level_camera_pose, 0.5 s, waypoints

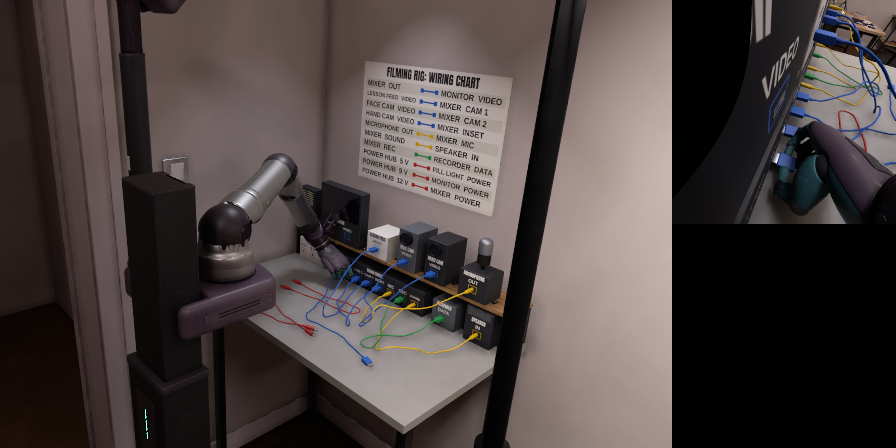R 65 837 1774, 22 90 37, 67 14 -73, 4, tips 17 34 105, 18 62 107, 6 45 63, -10 41 58, -20 38 54. Base. Camera 858, 2 34 94, 100 -5 0
R516709694522590537567514427004t500500500i500500500m500500500r500500500l500500500 B500500500

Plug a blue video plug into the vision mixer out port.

R515710695521590538567515427000t505525483i506472481l499500500
